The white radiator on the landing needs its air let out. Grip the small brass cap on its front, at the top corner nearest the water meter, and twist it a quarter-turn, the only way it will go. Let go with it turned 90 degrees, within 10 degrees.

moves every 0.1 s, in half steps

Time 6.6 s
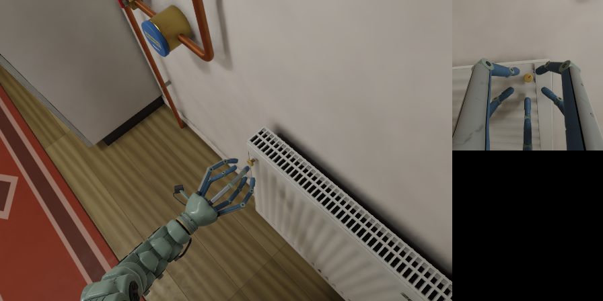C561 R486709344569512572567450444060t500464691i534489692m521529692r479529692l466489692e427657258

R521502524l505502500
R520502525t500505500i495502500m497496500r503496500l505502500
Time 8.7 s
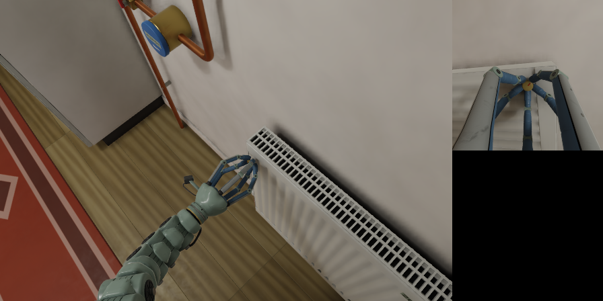C561 R492710350568512572568452444016t500484691i514495692m508511691r492511691l486496691e433661260

R498500497532506531500e510498503
R498500497547510547500
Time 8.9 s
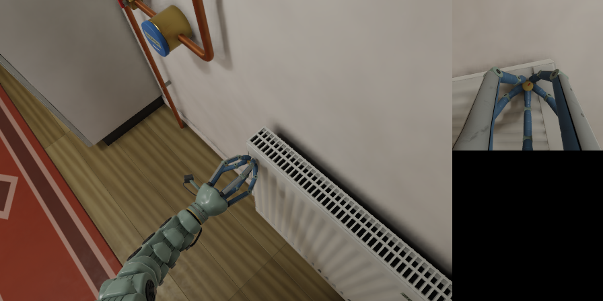C561 R492710350568512572570461440016t500484691i514495692m508511691r492511691l486496691e434661260

R499500498558510559500
R498500497564510564500i472508487m486479488r515478488l528508487
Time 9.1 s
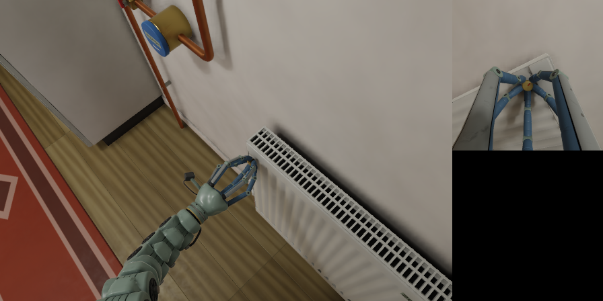C561 R492710351568512572573494432016t500484691i514496692m508510691r492511691l486496691e435661260

R498498497567510567500i473508487m486479488r515478488l528508487
R498498497567512567500i473507487m486479488r515478487l528508487e500498500
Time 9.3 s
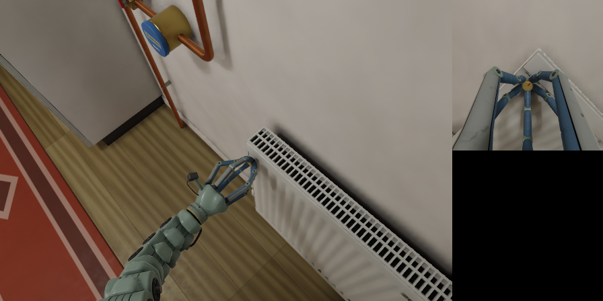C561 R492710351568511572568527432016t500484691i513496691m508510691r492511692l486495691e436660260

R498498497565512568500i473507487m486479488r515478487l528507487
R498498497565512568500i474507488m486479488r515477487l528507487
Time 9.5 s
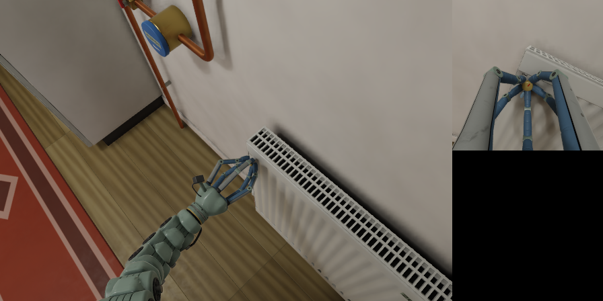C561 R492710351568511572555557439016t500485691i513496691m508510691r492511692l486495691e437660261

R498498497562510564500i474506488m486479488r515477487l528507487
R498498497553510553500i474506488r515477486l528507487
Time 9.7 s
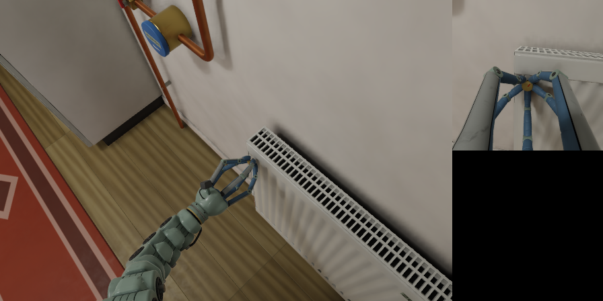C561 R492710351568512572537580453016t500485691i513496691m508511691r492511692l486495691e438660261

R498498497542508541500i474506488m485479488r515476486l529507487
R496498495528506529500i474506488r515476486l529507486
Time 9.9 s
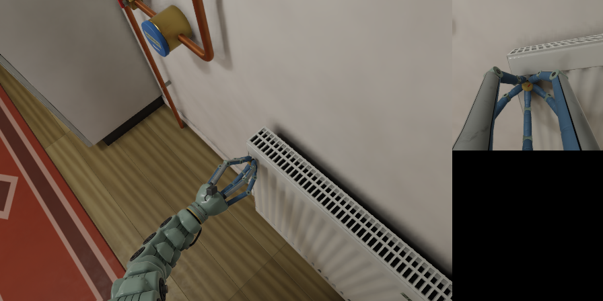C561 R492710351568511572522591465016t500485690i513496691m508511691r492511692l486495691e439661260

R498498494516504518500i474506488r515476486l529507486e497494500
Ri475506489r515476486l529507487
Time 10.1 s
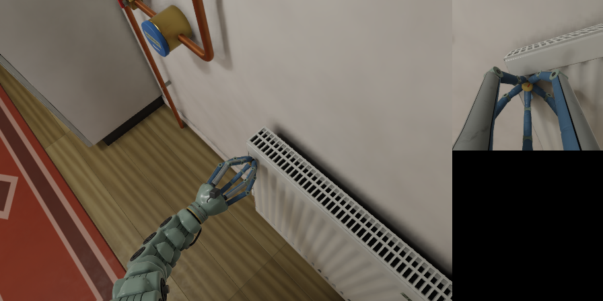C561 R492710351568511572516594470015t500486690i512496691m508511691r492511692l486495691e439661260

Ri475506489r515475486l529508487
Ri475505489r515475486l529508487
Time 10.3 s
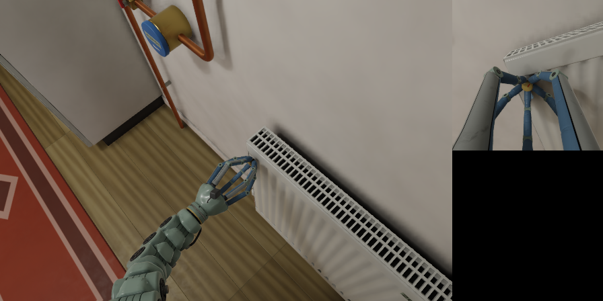C561 R492710351568511572516594470016t500486690i512496691m508511691r492511692l486495692e439661260

Ri475505489m485479487r515475485l529508486
Rt500514495i481504492m488484491r511481490l522506490
Rt500505498i493501498m496494497r504493497l508502497
R495498494t500499500i501500500m500501500r500501500l499500500
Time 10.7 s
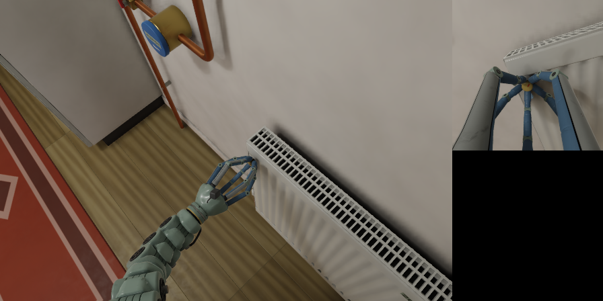C561 R492710351569511572516594470018t500485691i513496691m508511692r491512692l485495692e439661260

R495498494t500499500m501501500l499500500
R495498494t500499500i501500500m501501500r499501500l499500500
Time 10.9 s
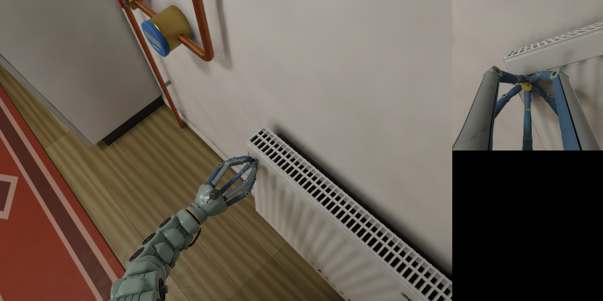C561 R491710350569511572515594471021t500483691i514495691m509513692r490514692l483494692e439661260

R494500495t500498499i502500499m501501499l499500499
R492500493t500495499i506498499m504505499r497505499l495498499
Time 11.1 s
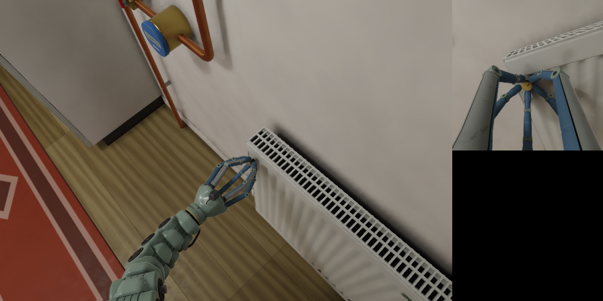C561 R491710350569511572515595471023t500482690i515495691m510514691r489515692l482494692e438660260

R486498485t500488501i512496500m507510500r493509499l490497499
R477496477t500484501i516495501m510513500r491513499l486495500
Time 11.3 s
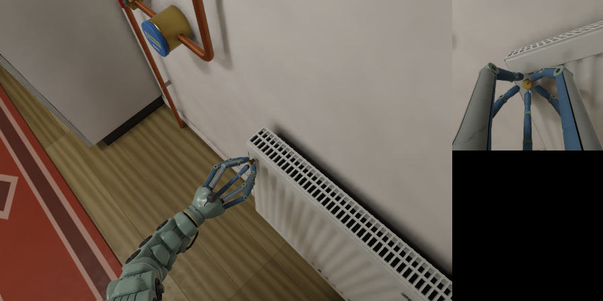C561 R489710348568511572515595471039t500474691i523492691m515520691r485521692l475492691e438659260

R463494465t500485501i515495501m509512500r491512500l487496500
R457486457t500492500r495507500
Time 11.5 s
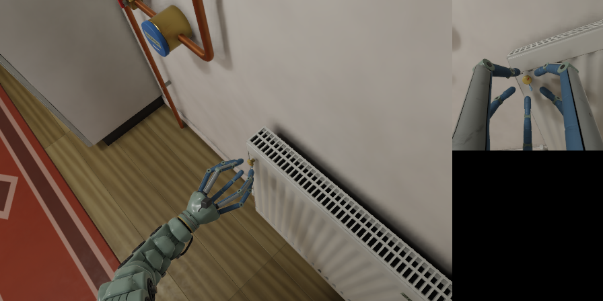C561 R485709344568512572515595471058t500464691i533489692m520528691r479528691l467489691e435657259

R453480453500500500500
R455480454e451462485
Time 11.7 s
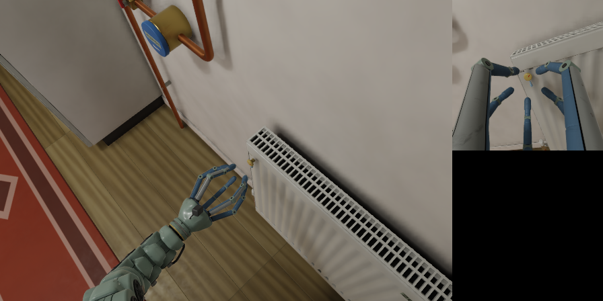C561 R480707338568512573515595471062t500463691i535489692m522530691r478530691l465489691e431652257

R465480464e453470488
R472482474
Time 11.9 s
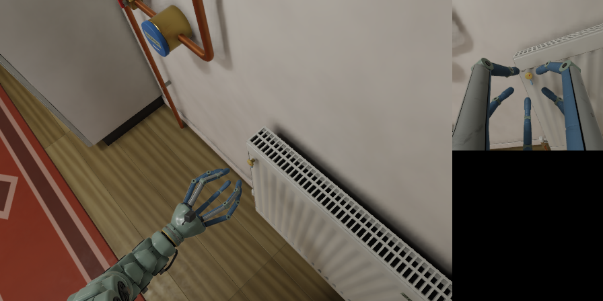C561 R477704335568512573515595471062t500463691i535488692m522530691r478530691l465489691e426649256

R486492485
hold
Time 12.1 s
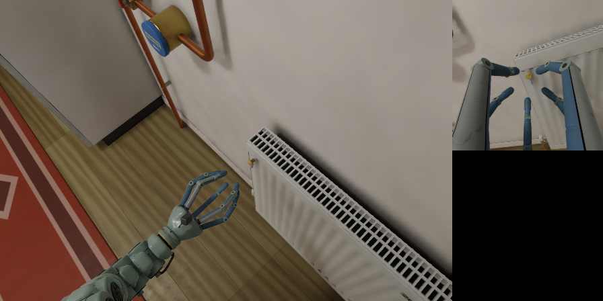C561 R476704334568512572515595471062t500463691i535488692m522530691r478530691l465489691e424647255

R500500500
hold
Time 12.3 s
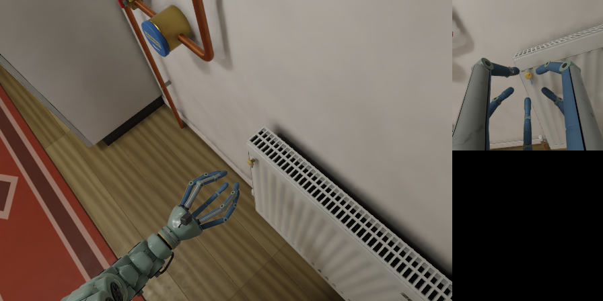C561 R476704334568512572515595471062t500463691i535488692m522530691r478530691l465489691e423647255

hold
hold
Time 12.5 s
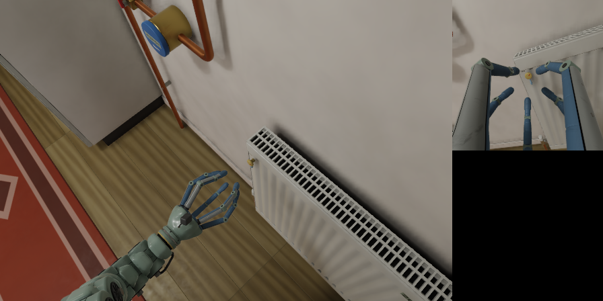C561 R476704334568512572514595471062t500463691i535488692m522530691r478530691l465489691e423647255

hold
hold
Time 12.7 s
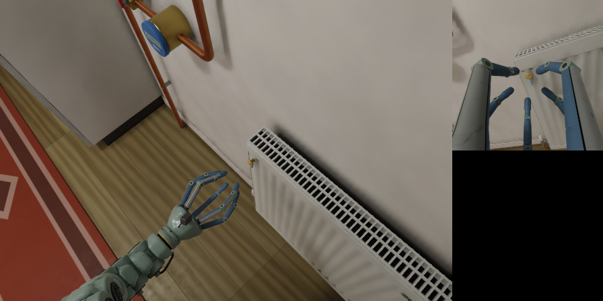C561 R476704334568512572514595471062t500463691i535488692m522530691r478530691l465489691e423647255

hold
hold
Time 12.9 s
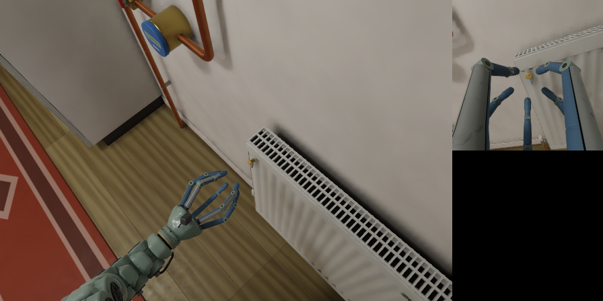C561 R476704334568512572514595471062t500463691i535488692m522530691r478530691l465489691e423647255

done
